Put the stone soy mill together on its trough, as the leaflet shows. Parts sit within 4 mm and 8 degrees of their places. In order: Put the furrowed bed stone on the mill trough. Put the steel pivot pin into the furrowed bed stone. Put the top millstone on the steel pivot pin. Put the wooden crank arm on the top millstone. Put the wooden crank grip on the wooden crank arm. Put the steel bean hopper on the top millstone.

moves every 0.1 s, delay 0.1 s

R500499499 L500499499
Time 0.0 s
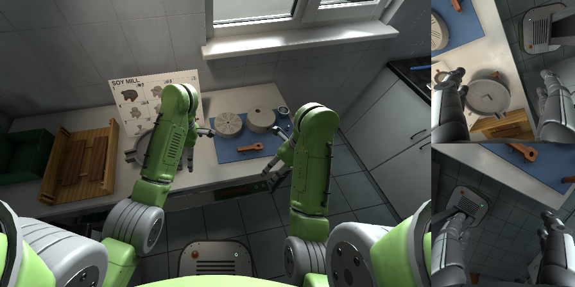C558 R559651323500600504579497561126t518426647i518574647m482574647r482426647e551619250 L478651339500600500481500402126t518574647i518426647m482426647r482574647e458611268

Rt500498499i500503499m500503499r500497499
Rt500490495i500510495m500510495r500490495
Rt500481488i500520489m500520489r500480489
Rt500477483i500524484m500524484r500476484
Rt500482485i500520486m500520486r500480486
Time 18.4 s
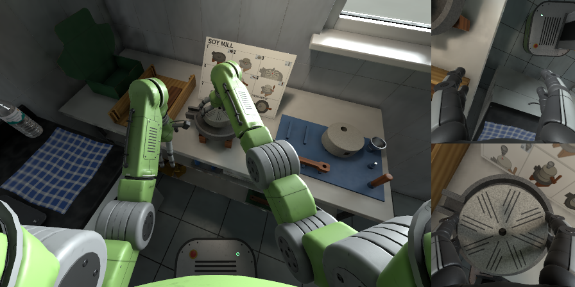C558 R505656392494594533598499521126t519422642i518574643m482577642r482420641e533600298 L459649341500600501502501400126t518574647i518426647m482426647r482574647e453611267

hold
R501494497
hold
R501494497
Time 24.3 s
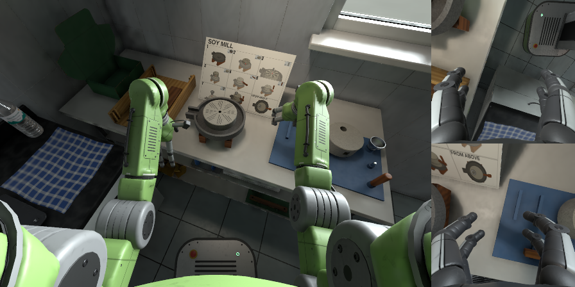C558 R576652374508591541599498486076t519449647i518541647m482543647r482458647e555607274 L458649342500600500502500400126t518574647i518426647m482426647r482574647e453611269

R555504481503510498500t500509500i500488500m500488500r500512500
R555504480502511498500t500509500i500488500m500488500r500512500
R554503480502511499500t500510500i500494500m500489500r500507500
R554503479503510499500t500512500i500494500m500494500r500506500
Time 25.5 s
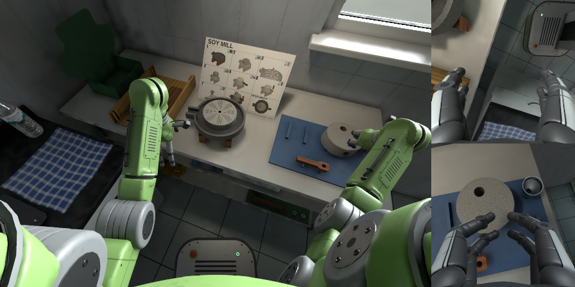C558 R645658348529585543584499445013t519482644i518511643m482511643r482488643e571611267 L458649342500600500502500400126t518574647i518426647m482426647r482574647e453611269

R546508478502506499500
R538512483501504499500t500498501
R529514489
R518513495500501499500
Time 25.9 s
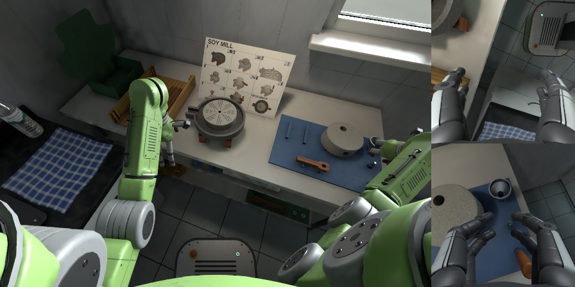C558 R663662340533585542579500439029t519477646i518522646m482522647r482478646e579612267 L458649342500600501502500400126t518574647i518426647m482426647r482574647e453611269

R508510499
R502506500
hold
hold
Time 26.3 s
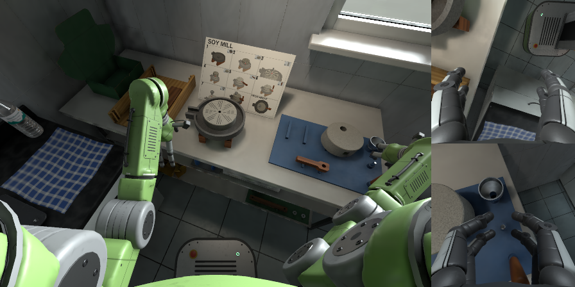C558 R667666339533584542579500438029t519477646i518523646m482522647r482477647e582612268 L458649342500600500502500400126t518574647i518426647m482426647r482574647e453611269

hold
hold
hold
R498499500
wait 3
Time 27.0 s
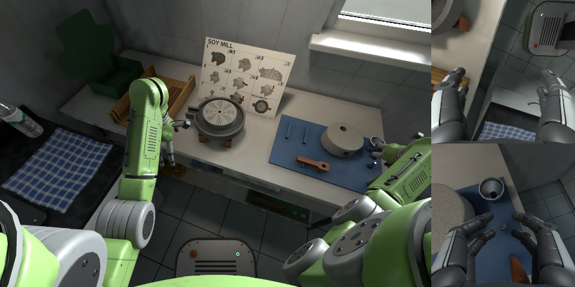C558 R666666339533584542579500438029t519477646i518523646m482522647r482477647e582612268 L458649342500600500502500400126t518574647i518426647m482426647r482574647e453611269

R500506501m500499500r500501500
R502514503t500504499i500494499m500494498r500506498
R503519505500501500500t500502500i500498500m500498500r500502500
R503518505i500497499m500497499r500503499
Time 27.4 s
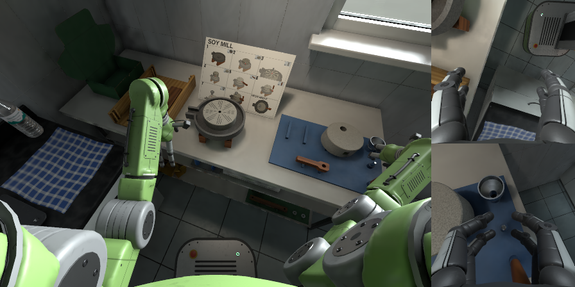C558 R667669340533584542579500438028t519478646i518522646m482521646r482479646e583613269 L458649342500600500502500400126t518574647i518426647m482426647r482574647e453611269

R502514503t500505499i500494498m500493498r500507498
R500509501t500501500i500499500m500499500r500501500
R499504500501500500500t500504499i500495499m500495499r500505499
R499500500t500498501i500504502m500504502r500496502
